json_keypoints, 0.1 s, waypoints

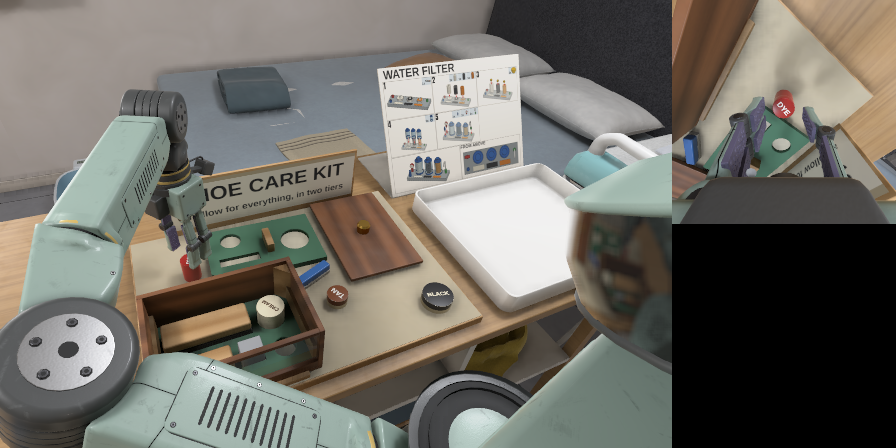R 760 72 935, 0 0 -100, 91 42 0, 48. Base. Camera 201 199 1458, 59 -48 -65, -59 -81 6
{"arm": {"points": [759.8, 71.6, 1055.2, 729.0, 57.3, 935.1, 790.6, 86.2, 935.2]}, "base": [0.0, 0.0, 0.000]}

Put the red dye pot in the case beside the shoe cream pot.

{"arm": {"points": [759.8, 71.4, 1036.8, 729.0, 57.2, 916.8, 790.7, 86.0, 916.8]}, "base": [-0.3, 0.4, 0.000]}
